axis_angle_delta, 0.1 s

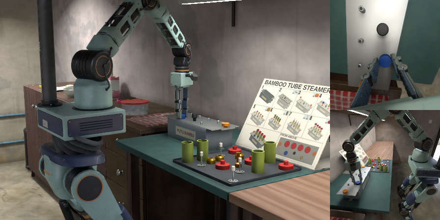R 545 214 897, -1 0 -100, -93 -37 1, 35. Base. Camera -650 -1540 1283, 53 83 -17, 84 -54 -1

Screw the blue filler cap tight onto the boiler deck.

position: 0.1 0.2 0.0; rotation: 0.00 0.00 -1.00 28.0; gripper: 2.8
base: 0.0 0.0 0.0
